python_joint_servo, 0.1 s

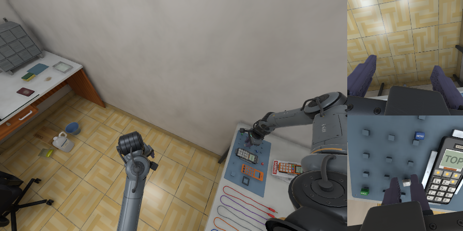R joints 41 81 -113 70 -19 13 -132, 174 -683 840, 0 0 -100, -66 75 0, 20. L joints 28 -13 -46 85 28 -115 21, 456 -81 1074, 0 0 -100, 0 -100 0, 94. Torso joints 605. Base. Camera 213 -49 1728, 43 -39 -82, -68 -74 0
right.servo_j([0.720, 1.416, -1.974, 1.216, -0.328, 0.223, -2.304])
right.gripper.move(0.020)
left.servo_j([0.485, -0.219, -0.795, 1.477, 0.480, -2.014, 0.359])
left.gripper.move(0.094)
torso.move(0.605)
base.move(0.000, 0.000, 0.000)

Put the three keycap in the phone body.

right.servo_j([0.701, 1.392, -1.977, 1.191, -0.309, 0.228, -2.291])
